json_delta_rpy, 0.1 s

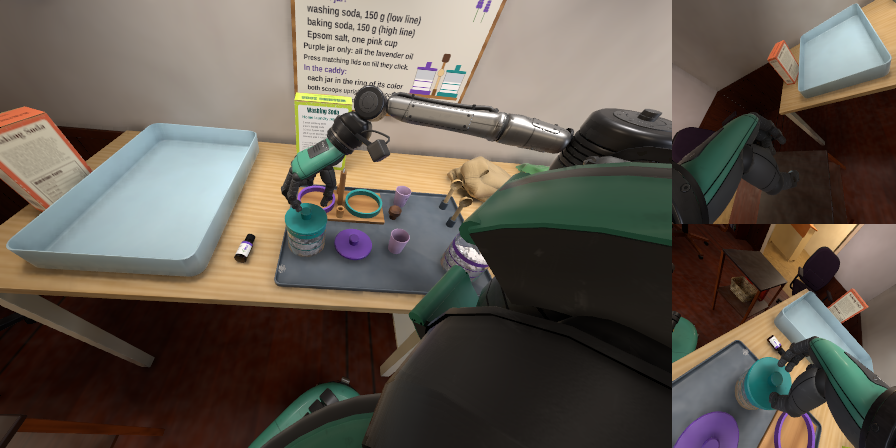R 412 -289 149, 0 1 -100, 48 88 0, 40, tips 15 19 124, 24 74 125, 6 75 125, -10 41 66, -22 39 59. L 405 385 300, -1 -1 -100, -97 26 1, 29, tips 15 -17 124, 15 -78 125, 6 -44 74, -10 -40 66, -22 -39 59. Base. Head -42 42. Camera 114 -57 494, 46 -50 -73, -66 -74 8

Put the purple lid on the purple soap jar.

{"right": {"grip": 0.43}, "base": {"forward": 5.0, "left": 5.8, "turn_left": -1.8}}
